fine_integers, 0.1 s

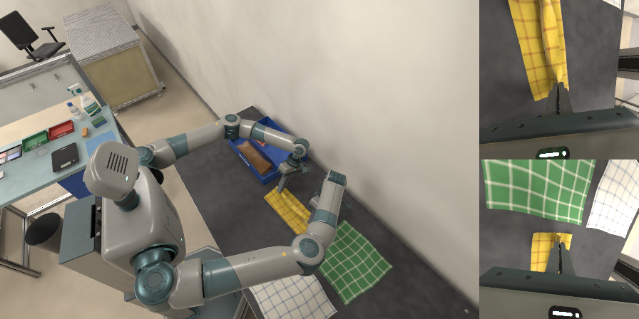R 660 -102 73, -35 -9 -93, -90 -23 36, 3. L 609 110 73, -46 -12 -88, -85 -22 47, 3. Base. Camera 320 -497 1150, 12 63 -77, 93 -35 -13
66014,-10187,7345,22321,-17423,-3317,289,60898,10953,7312,21494,-16708,-4176,313,0,0,0

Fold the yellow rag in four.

67280,-9849,5620,22174,-17320,-3423,522,62157,11273,5575,21237,-16501,-4474,0,0,-9,-7
